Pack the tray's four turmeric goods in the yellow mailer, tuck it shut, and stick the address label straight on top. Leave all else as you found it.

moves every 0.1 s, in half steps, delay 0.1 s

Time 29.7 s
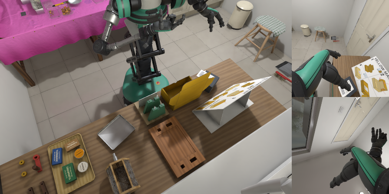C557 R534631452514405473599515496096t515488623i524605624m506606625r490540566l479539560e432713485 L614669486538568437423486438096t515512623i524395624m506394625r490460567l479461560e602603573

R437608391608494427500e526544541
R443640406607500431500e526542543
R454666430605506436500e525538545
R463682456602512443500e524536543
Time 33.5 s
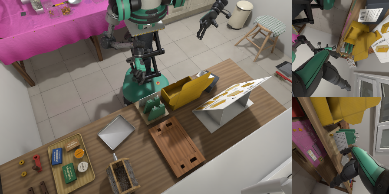C557 R490740443454582465560500420096t515488623i524605624m506606625r490540566l479539560e435733523 L598666472481493402565424493096t515512623i524395624m506394625r490460567l479461560e628649600

L500478425484472594500e521608442
L489502422497476588500e513596428
L467528418512482580500e507582413
L446558417526486572500e498572403
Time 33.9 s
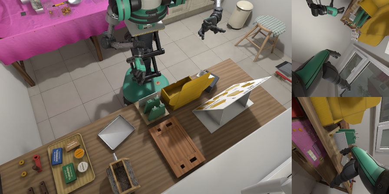C557 R490740443454582465560500420096t515488623i524605624m506606625r490540566l479539560e435733523 L599660456514476404597484518096t515512623i524395624m506394625r490460567l479461560e632672589

L423580424539490560500e491558399
L403600435551494550500
L389618452561496539500
L387624473564498528500
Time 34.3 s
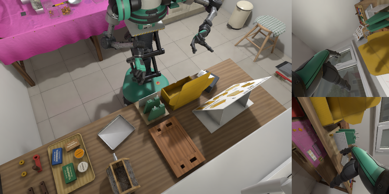C557 R490740442454582465560500420096t515488623i524605624m506606625r490540566l479539560e435733523 L584678439526513404593523528096t515512623i524395624m506394625r490460567l479461560e631684567

L391622495565500517500
L404614512560502508500
L418600525554502502500e474498437
L434586531549500497500e479492446
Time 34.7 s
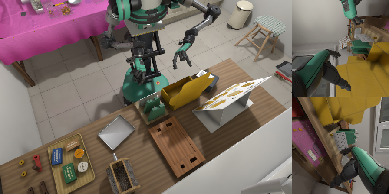C557 R490740442454582466560500420096t515488623i524605624m506606625r490540566l479539560e435733523 L561706437522558421589521540096t515512623i524395624m506394625r490460567l479461560e625688549

L447570533540500495500e479494454
L459556532532502495500e482496466
L472540526526502495500
L484524517517500495500
